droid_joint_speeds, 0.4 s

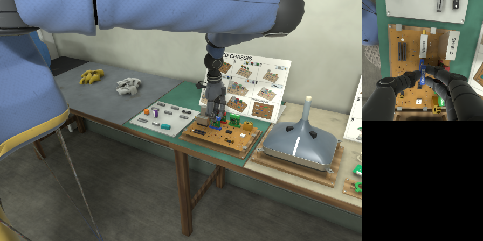R joints 80 34 -107 92 -66 -11 137, 776 -180 857, 5 1 -100, 98 18 5, 5, tips 0 -14 175, 15 14 178, -15 14 178. Torso joints 866. Base. Camera -98 -829 1520, 60 60 -53, 67 -74 -6

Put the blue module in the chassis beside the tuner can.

[-0.01, -0.02, -0.04, -0.03, 0.05, 0.00, -0.01, 1.00, 0.000, 0.000, 0.000, 0.000, 0.000, 0.000, 0.000, 0.000, 0.000, 0.000, 0.000, 0.000, 0.000]
